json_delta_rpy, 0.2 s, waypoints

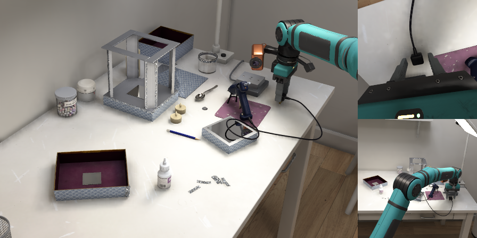R 719 -630 796, 0 1 -100, 0 100 1, 54. Camera 263 940 1714, 40 -74 -54, -87 -50 4

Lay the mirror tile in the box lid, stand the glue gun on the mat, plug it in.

{"arm": {"position": {"x": -0.1, "y": 0.0, "z": -4.2}}}
